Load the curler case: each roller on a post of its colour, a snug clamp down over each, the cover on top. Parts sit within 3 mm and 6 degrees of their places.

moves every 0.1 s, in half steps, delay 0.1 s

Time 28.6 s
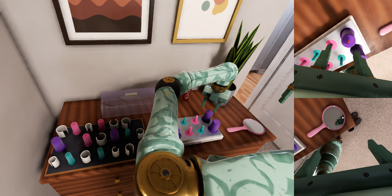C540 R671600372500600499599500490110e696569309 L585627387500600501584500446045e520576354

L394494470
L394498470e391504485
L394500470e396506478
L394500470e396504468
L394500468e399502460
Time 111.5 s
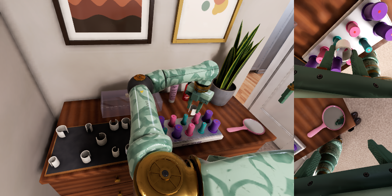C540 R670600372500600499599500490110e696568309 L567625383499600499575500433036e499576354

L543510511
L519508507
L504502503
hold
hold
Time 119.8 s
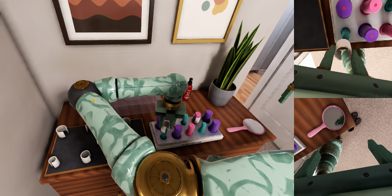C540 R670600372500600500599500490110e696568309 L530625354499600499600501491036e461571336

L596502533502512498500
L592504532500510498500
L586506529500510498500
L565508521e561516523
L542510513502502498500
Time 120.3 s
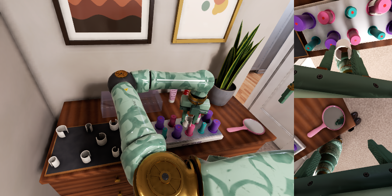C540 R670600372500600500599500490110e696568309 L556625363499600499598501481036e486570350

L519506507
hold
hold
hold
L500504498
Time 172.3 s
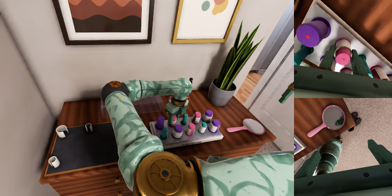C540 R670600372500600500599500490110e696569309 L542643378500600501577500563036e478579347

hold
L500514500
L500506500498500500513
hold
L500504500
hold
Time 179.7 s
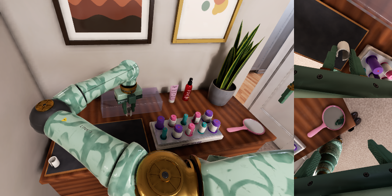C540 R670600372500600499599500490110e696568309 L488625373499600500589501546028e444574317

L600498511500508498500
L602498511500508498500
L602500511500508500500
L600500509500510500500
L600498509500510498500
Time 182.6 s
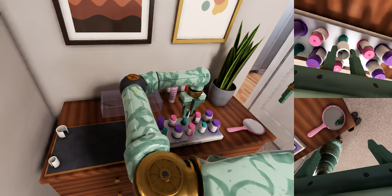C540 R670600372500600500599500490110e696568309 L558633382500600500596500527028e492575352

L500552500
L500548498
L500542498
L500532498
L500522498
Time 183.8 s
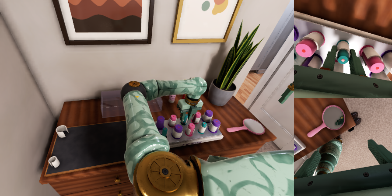C540 R670600372500600500599500490110e696569309 L558644382500600500596500527033e493582352

hold
L498494498
L498474500
L500452500
L500434500
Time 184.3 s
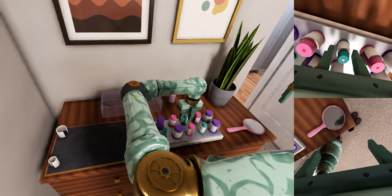C540 R670600372500600500599500490110e696568309 L558642382500600500596500527041e493581352

L494426497
L472438487
L447456479500502500500
L422476468500504500500
L405490461e407502460
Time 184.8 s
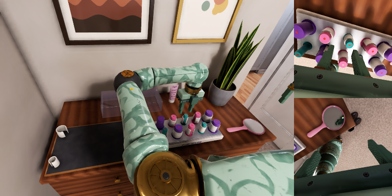C540 R671600372500600499599500490110e696568309 L552626379500600500597500526041e486570350

L398498458498502502500e405510451
L398502458498504502500
L400502458
L398500456498502500500
L398500458498504502500
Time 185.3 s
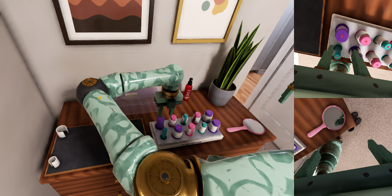C540 R670600372500600499599500490110e696569309 L525625368500600501597499523041e461571336

L398500458500504502500
L398500458
L398502458498502502500
L398502458498504502500
L398500458
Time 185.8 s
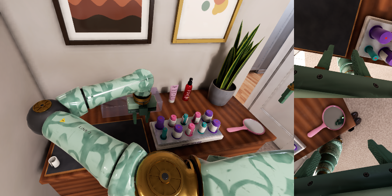C540 R670600372500600499599500490110e696569309 L497625357500600500598499520041e441573311

L398500458500504502500
L398502458
L398502458498502502500
L398500458498504500500
L397500460
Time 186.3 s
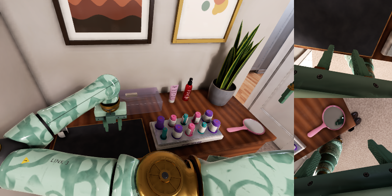C540 R670600372500600500599500490110e696569309 L469625345500600500598500517041e433575283

L397500460500502502500e503508425
L398500458500502502500e507512436
L398500458500504502500e508516441
L399500460e508516451
L399502460500502502500e509514461
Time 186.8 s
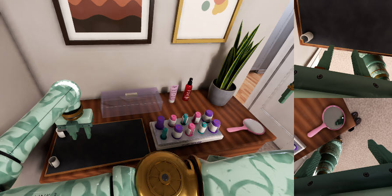C540 R670600372500600500599500490110e696569309 L441625334501600500599499514041e435577262

L401512461500504502500e507516471
L407526464e505518481
Re500498500 L428552471e506524487
L452574482e505528493
L473568491e505524497
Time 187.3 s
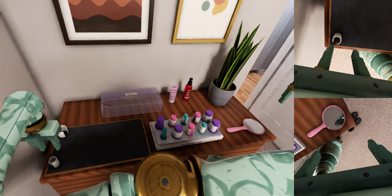C540 R670600372500600499599500490110e696568309 L416631323501600500599499512041e437583255

L490548496
L498524498
L498508498
hold
L500500502500502500500
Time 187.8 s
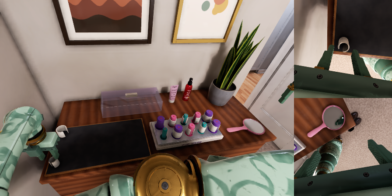C540 R670600372500600499599500490110e696568309 L413643322500600500599500512041e437586254

hold
hold
L505508497
L507518495
L503528496
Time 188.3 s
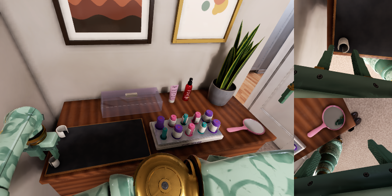C540 R670600372500600499599500490110e696568309 L413644322500600500599500511041e437586254

L500532498e502512500
L500528500e502514502
L500518500
L500508498
hold
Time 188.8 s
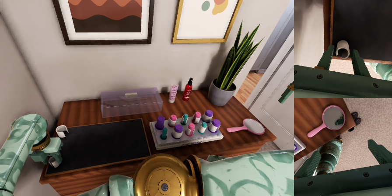C540 R670600372500600499599500490110e696568309 L413651322500600500599500511041e438589254

hold
L500500500500500500460
hold
hold
hold
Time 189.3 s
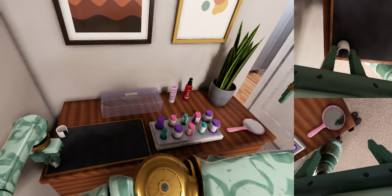C540 R670600372500600500599500490110e696568309 L414651322500600500599500511028e438589254

L500496500
L500476500
L500452500
L502426500e499484496
L508410501
L533416508
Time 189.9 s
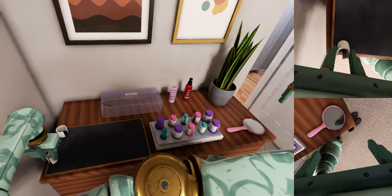C540 R670600372500600499599500490110e696568309 L414641322500600500599500511028e437586254

L560434516
L581456524500504500500e496482511
L597474529500506500500e494488521
L604488530498506498500e492486525
L606496530498506498500e490484535
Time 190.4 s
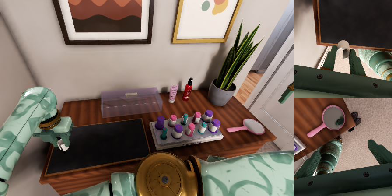C540 R670600372500600500599500490110e696569309 L431625327499600500600501509028e436579256

L604500530500506498500e490488545
L604502530500506498500e491492555
L606500532500506498500e491490563
L606500532500506498500e493490576
L606500530500506498500e497494587
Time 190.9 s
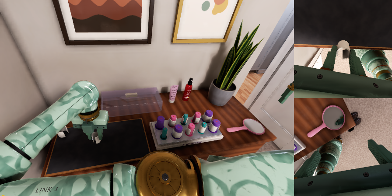C540 R670600372500600499599500490110e696568309 L460625336499600500600501503028e433576269

L604500530500506498500
L604500530500506498500
L604500530500504498500
L606500530500504500500
L606500532500506500500
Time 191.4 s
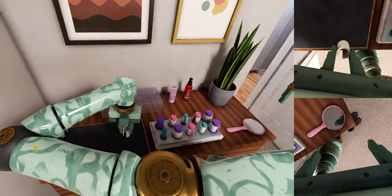C540 R670600372500600499599500490110e696568309 L488625345500600500600500498028e436574296

L604500532500506498500
L604500530502506498500
L602502530502506498500
L597504529500506498500
L573508523500504498500
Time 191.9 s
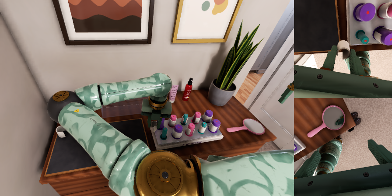C540 R670600372500600500599500490110e696568309 L517625354499600500600501492028e451573326

L548510514
L523506506
hold
hold
hold
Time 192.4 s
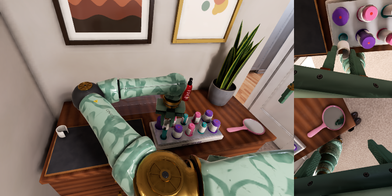C540 R670600372500600500599500490110e696568309 L529627358500600500600500490028e460573335

L502504498
L503508496
L500516498
L500522498
L500530498
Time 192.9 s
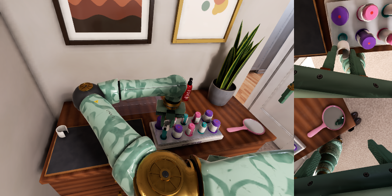C540 R670600372500600499599500490110e696568309 L529629357500600500600500490028e460575336

L500538498
L500550500
L500556500
L502552500
L502546500
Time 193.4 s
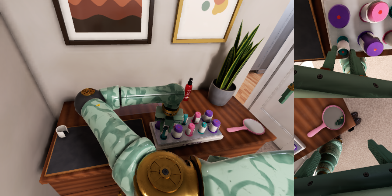C540 R670600372500600500599500490110e696568309 L529638357499600500600501490028e461580336

L502536498
L502526498
hold
hold
hold
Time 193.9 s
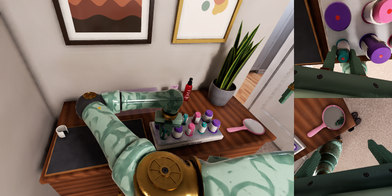C540 R670600372500600500599500490110e696568309 L529643357499600501600501490028e461583335

L500514500
L500508500498500500513
L502506498
L502500500
hold
L498494498
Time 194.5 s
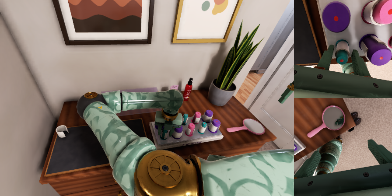C540 R670600372500600499599500490110e696568309 L529644358499600500600501490041e461583336

L498478500
L500458500
L500440500
L494430499
L474442500500496500500
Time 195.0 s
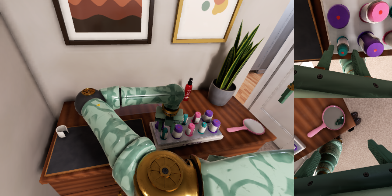C540 R670600372500600499599500490110e696568309 L529636358500600500600500490041e460578336

L451460500500492500518
L425476501500484500500
L404488502500478500500
L398496503498476500500
L398500503500476502500
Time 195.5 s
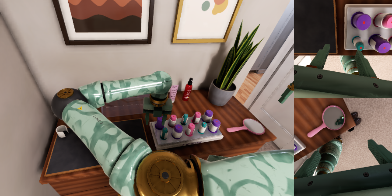C540 R670600372500600499599500490110e696568309 L513625358501600500600499502059e449573324

L398502503500478502500
L398500503500478502500
L398500503500478502500
L398500503500478500500
L398500503500478500500
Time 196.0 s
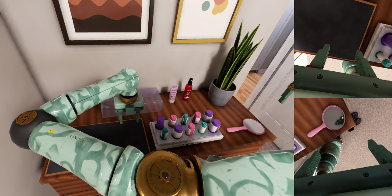C540 R670600372500600500599500490110e696568309 L484625358500600500597500524059e438574303

L400500505500476502500
L400498505500476502500
L398498503502478502500
L398500503502478502500
L398500503500478502500
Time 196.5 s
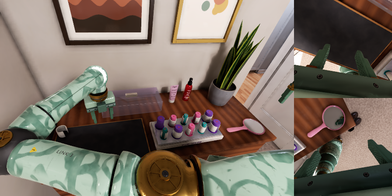C540 R670600372500600499599500490110e696568309 L456625359501600500590500544059e434574290

L398500505500478502500
L400500505500478502500
L400498505500478500500
L398500505502478500500
L402514503502476502500
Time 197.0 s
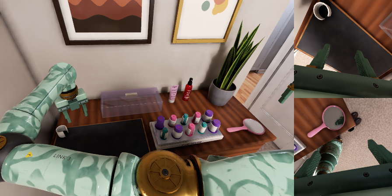C540 R670600372500600500599500490110e696568309 L427625360501600500578500563059e434574288

L412530505500476502500
L432554505500484502500
L457572505
L479564503
L493544503502500502500
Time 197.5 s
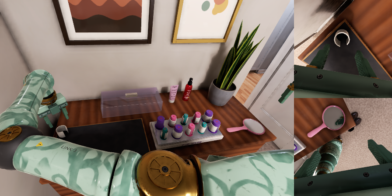C540 R670600372500600500599500490110e696568309 L406636360501600499567500575059e435576295

L500524502
L502508500
hold
hold
hold
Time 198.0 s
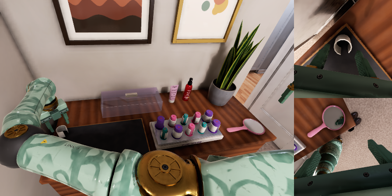C540 R670600372500600500599500490110e696568309 L405643360500600500567500575059e436577296

hold
L502498500
hold
L502500500
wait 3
L500508498
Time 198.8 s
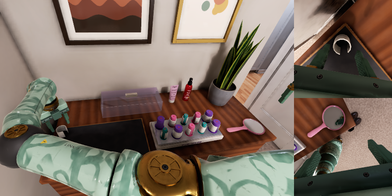C540 R670600372500600499599500490110e696568309 L405643361500600500567500575059e436577296

L499518496
L499528496
L500534498
L500528500
L500518498
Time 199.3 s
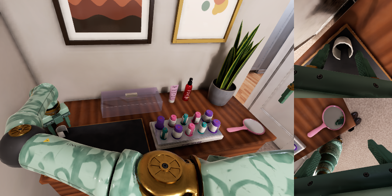C540 R670600372500600499599500490110e696568309 L405650360500600500567500575059e436578297

L500508498
hold
hold
L500500500500500500460
L500500500500500500460
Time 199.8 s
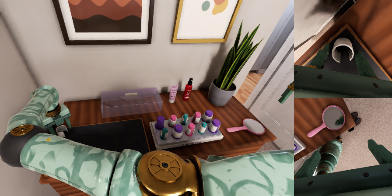C540 R670600372500600500599500490110e696568309 L405651360500600500567500575057e436579297

L500498500500500500460
L500498498500500500490
L500496498500500500490
L500478500500500500490
L500454500
L502430500
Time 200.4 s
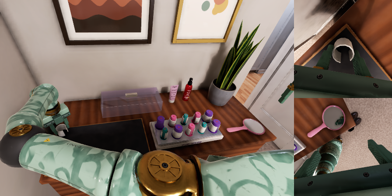C540 R670600372500600499599500490110e696568309 L405648360500600500567500575044e436578297

L506414499
L526416502
L548430504498504500500
L568452506498516500500
L584472508500528500500
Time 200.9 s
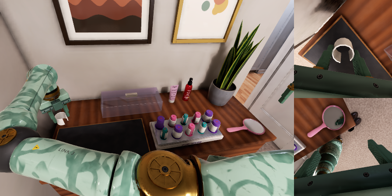C540 R670600372500600499599500490110e696568309 L412628361499600500569500573044e435575293

L594486508500534498500
L602494509498532498500
L606498510498530498500
L606500510498530498500
L606500510500530498500
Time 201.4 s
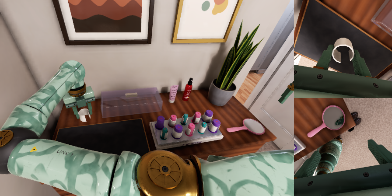C540 R670600372500600499599500490110e696568309 L439624364499600500587501550044e435574292

L606502510500528498500
L606502510498528498500
L604500510498528498500
L602500509500528500500e514496547
L604500510500528500500e519496552
